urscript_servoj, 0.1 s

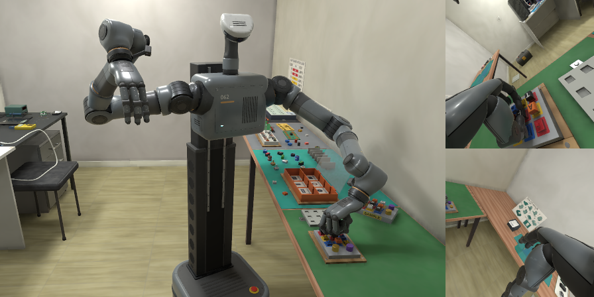R joints -30 76 76 128 98 -99 20, 352 -458 433, 0 0 -100, 100 0 0, 96, tips 17 -13 122, 29 106 123, 6 107 125, -18 107 121. L joints 48 42 -50 82 97 -65 -72, 595 89 34, 13 -7 -99, 21 98 -5, 5, tips 18 -30 108, 25 -57 109, 6 -45 65, -13 -42 58. Torso joints 682. Base. Camera 1211 -662 644, -83 45 -34, 47 88 2
servoj([-0.5165, 1.3210, 1.3215, 2.2347, 1.7043, -1.7226, 0.3539]) # right
rq_move(0) # right
set_thumb([0.017, -0.013, 0.122]) # right
set_index([0.029, 0.106, 0.123]) # right
set_middle([0.006, 0.107, 0.125]) # right
set_ring([-0.018, 0.107, 0.121]) # right
servoj([0.8430, 0.7297, -0.8794, 1.4236, 1.6890, -1.1357, -1.2543]) # left
rq_move(242) # left
set_thumb([0.018, -0.030, 0.108]) # left
set_index([0.025, -0.057, 0.109]) # left
set_middle([0.006, -0.045, 0.065]) # left
set_ring([-0.013, -0.042, 0.058]) # left
set_torso([0.682])
set_base([0.000, 0.000, 0.0000])

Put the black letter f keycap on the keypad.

servoj([0.8455, 0.7286, -0.8820, 1.4222, 1.6868, -1.1374, -1.2512]) # left
rq_move(250) # left
set_thumb([0.017, -0.031, 0.108]) # left
set_index([0.025, -0.056, 0.108]) # left
set_ring([-0.013, -0.041, 0.059]) # left
set_base([0.000, 0.000, 0.0001])
